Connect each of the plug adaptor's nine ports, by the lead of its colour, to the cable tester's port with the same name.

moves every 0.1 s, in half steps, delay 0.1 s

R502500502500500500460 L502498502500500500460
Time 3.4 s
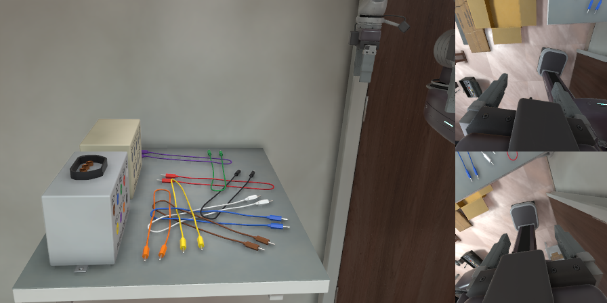C520 R594551534500600499513501599094e649450537 L594545404501600500513500599094e641449439

R500502504500500500460 L498502502500500500460
R499504510500500502460 L492506506500500502460
R495510522500500502470 L483514513500500502470
R494518534500500502500 L475524520500500504500
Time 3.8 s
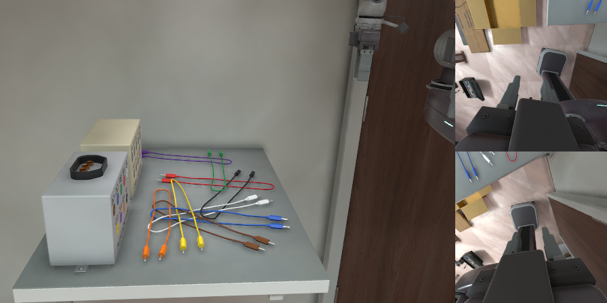C520 R594552537499600499513501599025e648451537 L593546405500600500513500599025e640450438

R489528547500500504500 L464536526500500506500
R486536559502500506500 L452544535500500506500
R483542571503500508500 L443552542501500508500
R479546581503500508500 L435560546503500510500
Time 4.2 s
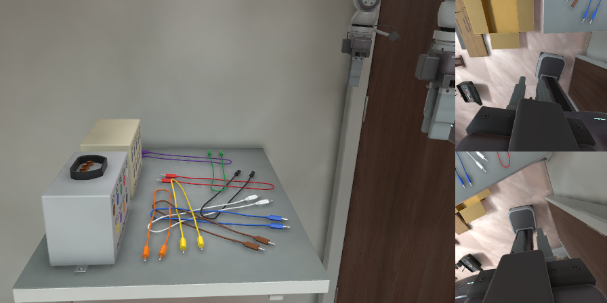C520 R591560549495600500513501599025e641453540 L583556412496600500513500599025e631451435

R481546583503500508500 L435560548503500510500
R483544577503500508500 L441556544501500508500
R486536565503500508500 L450546537501500508500
R491528551 L462536530503500508500
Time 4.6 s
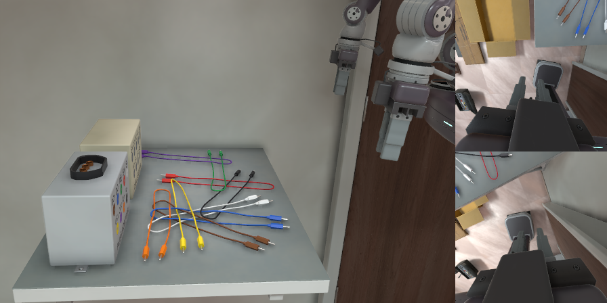C520 R586569565490600500513501599025e632457549 L569568421491600501513501599025e617456434

R494520536502500504500 L473526520
R497512522502500504500 L483516511
R499506512 L492508506500502504500
hold
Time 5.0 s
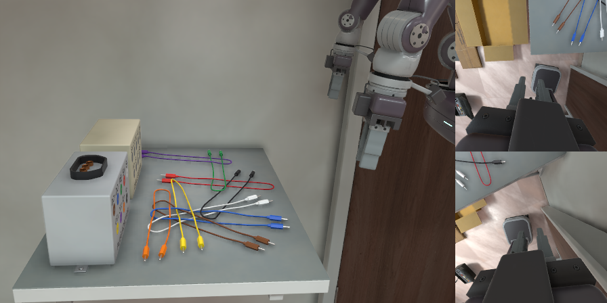C520 R585573570488599501513501599025e629459552 L565572424489599501513500599025e612459434

hold
hold
R502498500
hold
L502498500
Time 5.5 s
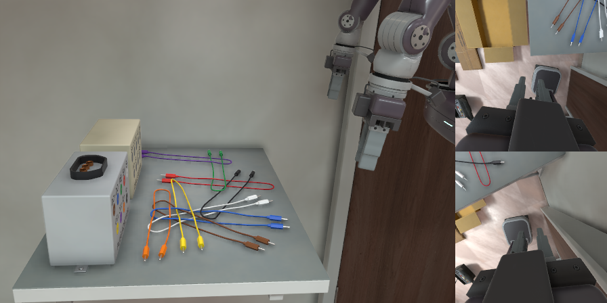C520 R585573571488599501513500599025e629459552 L565573424488599502514500599025e612459434

R504496500 L504496500
hold
hold
hold
hold
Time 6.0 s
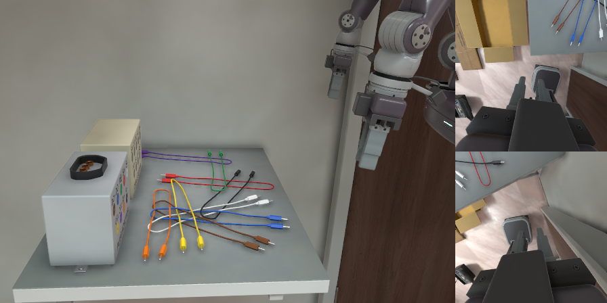C520 R585572571488599501513500599025e629459552 L565572424488599502514500599025e612459434

B503499501
B511498505
B522495509
B532493514
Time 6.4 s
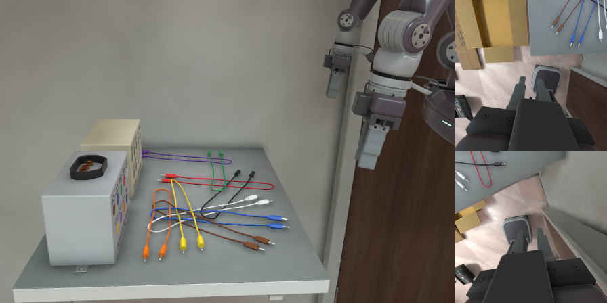C520 R581572571487599501512500599025e624459553 L563572424487599502513500599025e609459435

B542491518
B550489521
B557488524
B561487526
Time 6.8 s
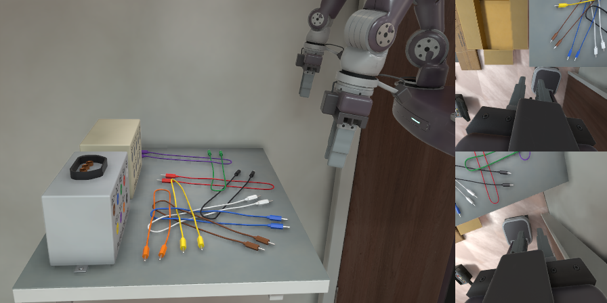C520 R555572573488599500506500600025e600459557 L546572425488599501507500600025e592459439

B563487527
B563487528
B562487527
B559488525
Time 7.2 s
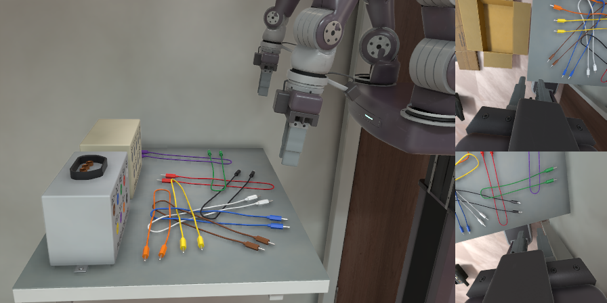C520 R522573572488599499498500600025e568459561 L525572424488599500498500600025e570459441

B553489523
B546490520
B537492516
B528494512
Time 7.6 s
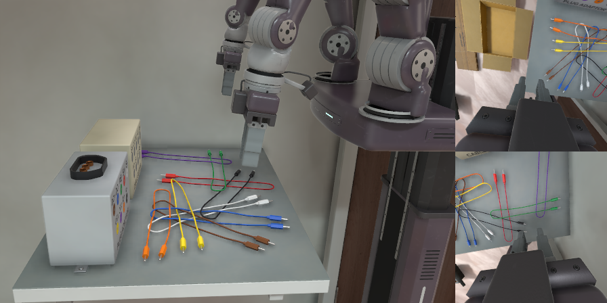C520 R497573570488599499492500600025e545459561 L509573422488599499492500600025e554459442

B517496507
hold
hold
B500500500
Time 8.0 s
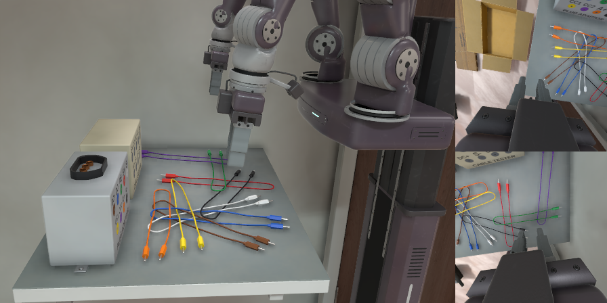C520 R492573569488599498490500600025e540459561 L506572422488599499491500600025e550459443

R501504504500498500500 L495502503
R492512511500492498500 L481510507500498500500
R487514514500482498500 L467518513500490500500
R491510515500468498500 L460524518499480504500
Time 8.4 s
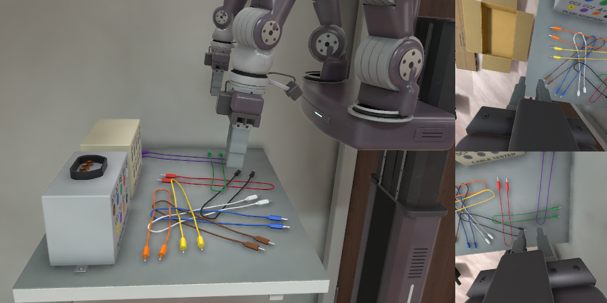C520 R491574571489599498484500599025e537460563 L503575423488599498488500599025e547460442

R500512514501454496500 L456528519499464508500
R504512515503446496500 L456530519499452508500
R506512513503442496500 L452532520496442510500
R504510511503442496500 L450536520496436510500
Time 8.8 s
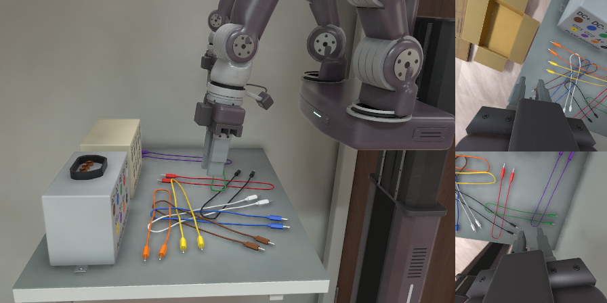C520 R491577574493600496448500585025e533463565 L493581427485598492456501590025e537466445

R502508511503450496500 L450538520494434509500
R503506509502460498500 L450538518492434509500
R503504507502472498500 L452540518492434511500
R503502505502484498500 L454542519492436509500
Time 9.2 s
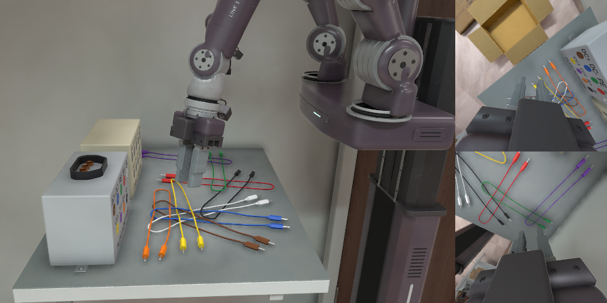C520 R491579576497600496424500565025e531464566 L481590431486597479419501559025e527475450

R502500500500492500500 L452546520491436507500
L450550520489434506500
L448560522489436504500
L445568525491440503500
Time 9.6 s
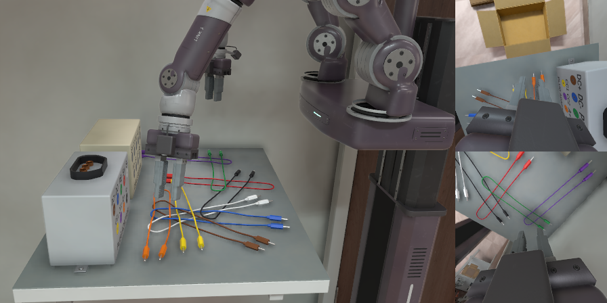C520 R491579576497600496422500563025e531465567 L472600435494595468402501520025e519487455

L451576524493458503500
L458578521496476501500
L471570513500490502500
L483560507
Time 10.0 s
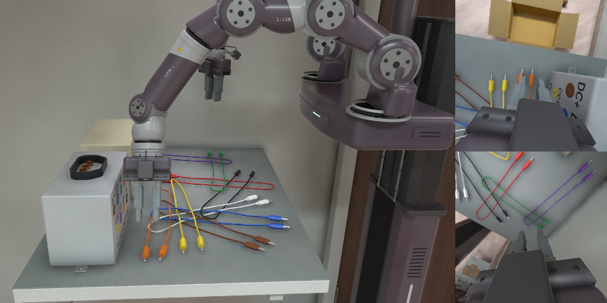C520 R491579576497600496422500563025e531465567 L461618440504593464400501492025e506513461

L491544505
L498530502
L500514500
hold
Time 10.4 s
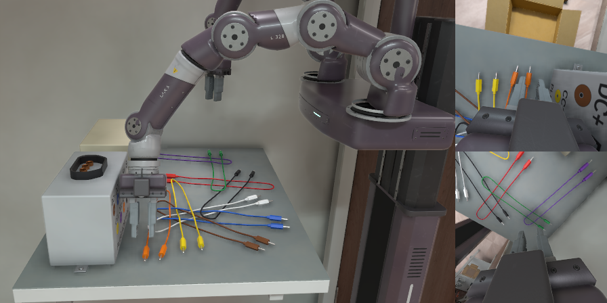C520 R491579576497600495422500563025e531465567 L460626441503593464400500492025e505520461

hold
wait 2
L502500500500498500500
L502504502
L503508505500498500500
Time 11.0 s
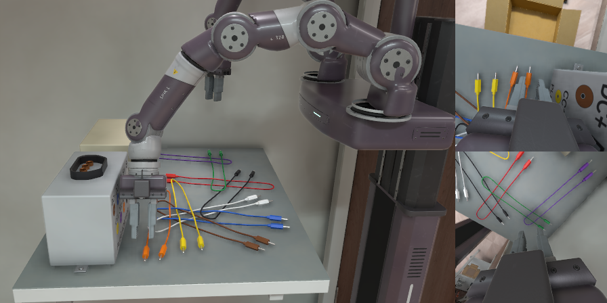C520 R491579576497600495422500563025e531465567 L460626441503593464400500491025e505520462

L505508507500498500500
L505508507500498500500
L503508505500498500500
L503506505500496502500
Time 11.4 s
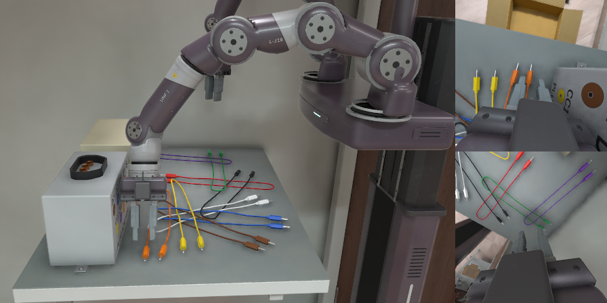C520 R491579576497600495422500563025e531465567 L460628443504593464400500490025e504522462

L503506505
L503508505
L502510500
L502510498
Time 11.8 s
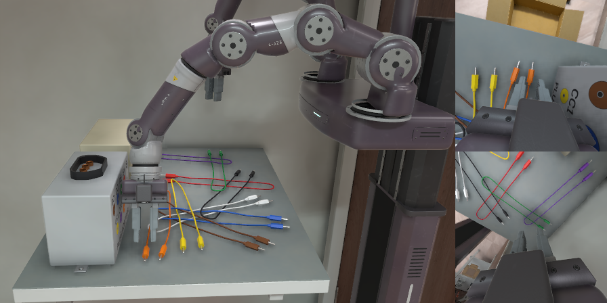C520 R491579576497600495422500563025e531465567 L460630444504593464401500488025e504524463

L502510498
L503508496
L503508494
L503508494
